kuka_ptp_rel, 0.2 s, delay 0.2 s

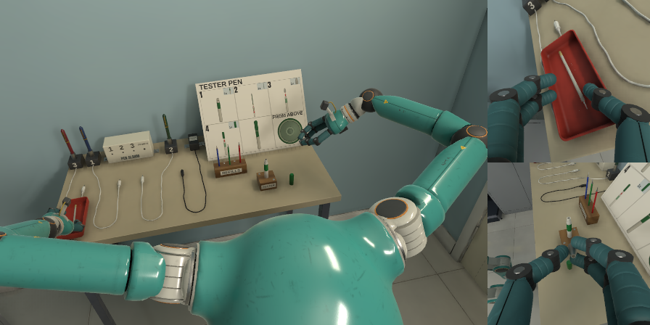R joints 100 89 -68 97 -35 56 -152, 547 -185 187, 14 80 -58, 99 -17 0, 1, tips 0 -8 146, 12 11 148, -12 8 146. L joints 70 120 -85 104 -23 -4 -174, 507 606 46, 78 10 -61, -28 -83 -49, 33, tips 0 27 146, 12 -23 147, -12 -23 146. Torso joints 389. Base. Camera -361 136 863, 78 -10 -62, -17 -98 -6

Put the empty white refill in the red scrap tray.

R: PTP_REL {A1 -0.05, A2 0.04, A3 0.02, A4 -0.02, A5 0.06, A6 0.02, A7 -0.08}
R: GRIP(0.0)
L: PTP_REL {A1 -16.45, A2 2.45, A3 15.28, A4 -1.77, A5 1.34, A6 3.68, A7 2.83}
L: GRIP(30.1)
L: SET_thumb({thumb_x 0.0, thumb_y -1.6, thumb_z 0.0})
